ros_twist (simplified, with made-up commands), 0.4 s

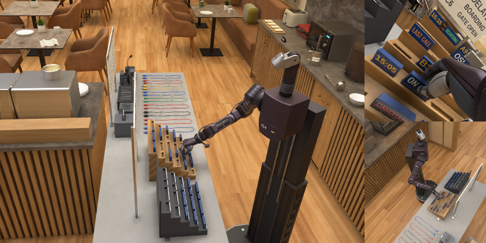R 314 -431 103, 24 -13 -96, 85 -45 28, 8, tips 13 29 104, 20 50 105, 5 50 105, -8 34 53, -18 33 48. Base. Camera 1283 876 1379, -49 -68 -54, -83 56 4

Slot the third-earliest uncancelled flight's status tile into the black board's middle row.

twist: {linear: {x: 0.015, y: 0.099, z: 0.123}, angular: {x: 0.00, y: 0.00, z: 0.00}}
gripper: {position: 0.000}
thumb: {thumb_x: 0.000, thumb_y: 0.000, thumb_z: 0.000}
index: {index_x: 0.000, index_y: 0.000, index_z: 0.000}
middle: {middle_x: 0.000, middle_y: 0.000, middle_z: 0.000}
ring: {ring_x: 0.000, ring_y: 0.000, ring_z: -0.007}
little: {little_x: -0.001, little_y: 0.000, little_z: -0.005}
cmd_vel: {linear: {x: 0.000, y: 0.000}, angular: {z: 0.000}}
